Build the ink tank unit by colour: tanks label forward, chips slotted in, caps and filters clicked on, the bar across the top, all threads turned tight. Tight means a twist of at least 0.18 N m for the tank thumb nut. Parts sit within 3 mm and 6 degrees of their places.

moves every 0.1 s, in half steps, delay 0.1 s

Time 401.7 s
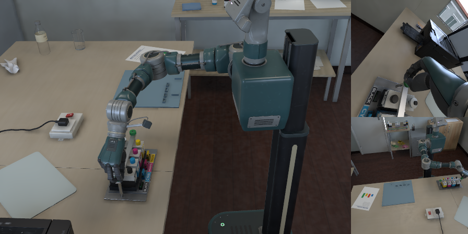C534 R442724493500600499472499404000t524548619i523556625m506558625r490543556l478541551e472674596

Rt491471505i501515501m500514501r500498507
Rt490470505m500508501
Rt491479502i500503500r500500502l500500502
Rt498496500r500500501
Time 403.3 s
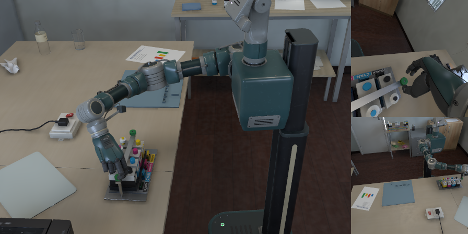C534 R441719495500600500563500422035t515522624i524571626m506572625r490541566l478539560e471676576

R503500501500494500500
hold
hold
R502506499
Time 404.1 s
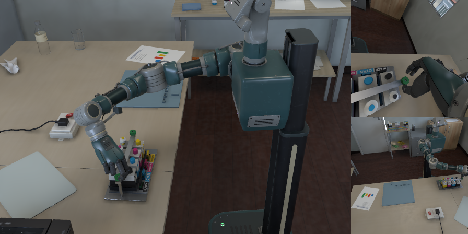C534 R441722495500600500566500425035t515522624i524571626m506572625r490541566l478539560e471678575

R502510499m500495500
Rt500504500i500493500m500495500
Rt500504500i500493500m500495500
Rt500504500i500493499m500495500
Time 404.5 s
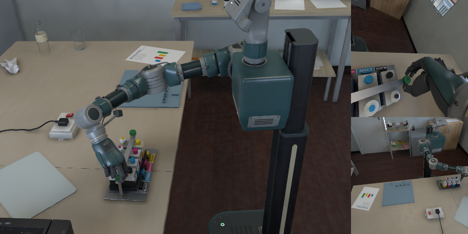C534 R441724495500600500566500425024t515526624i524564626m506566625r490541566l478539560e472679575

Rt500504500i499499499m500495500
Rt500499500m500495500
R500500500500502500500t500505499i499494499m500498499
R502500499500510500500t501515496i498488497m500494497r500500498l501500498
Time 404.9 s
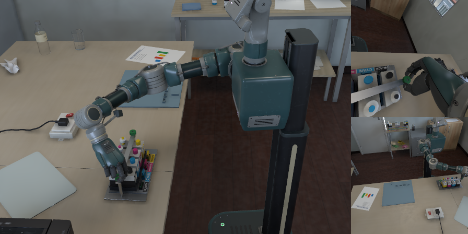C534 R441724495500600500566500425020t515527625i524562626m506562626r490541566l478539560e472679575

R503500501500518500500t502521494i498486496m500492496r500500497
R501500502500530500500i498488496l501501497e499500535
R502498499500542500500r500500497
R502498499500556500500t504520494i497488496m499491496r500500497l501500497
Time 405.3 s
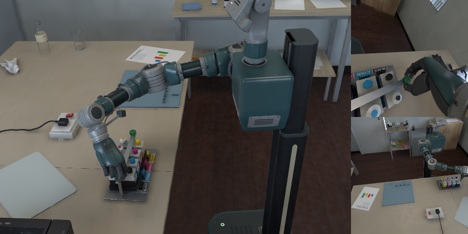C534 R441724495500600500556500417017t513529624i525560626m506561625r490541563l479539558e471679579

R502500499500564500500t506523492i497487495m499490495l500500498
R502500499500568500500t509525491i496486494m499488494r500500497l500500498
R502498499500568500500t512526491l500500498e503480549
R502498499500570500500t515525491m500486493r500501497l500501498
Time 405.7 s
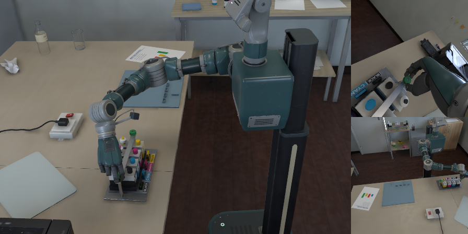C534 R441724495500600501516501401015t507530623i525558625m506562625r490541560l479540555e472679591

R502498499499568498500t517525491i497487495l500501498
R502500499497552499500
R499500498500534500500t514525491m498484493r500501498l500501498
R499500498500526500500
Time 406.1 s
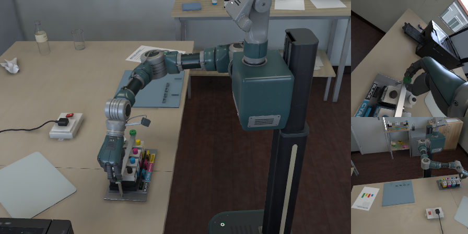C534 R441724495500600500470500405014t509531623i525558625m507563625r490541557l478541552e472673597

R501500497500500500500t516524491r500501499l500501499
hold
hold
Rt517525491m501485493r500501500
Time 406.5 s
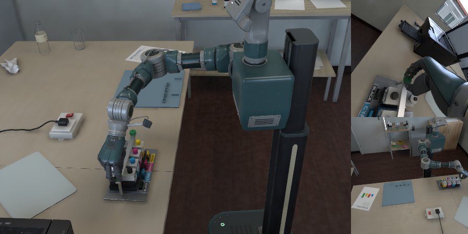C534 R441724495500600500468500405014t510531623i525557625m505563625r490543556l478542551e472673597

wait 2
R499500498500512500500
R497502499500526500500
R497502499500536500500t517526490i496487495m499484492
R497502499500540500500
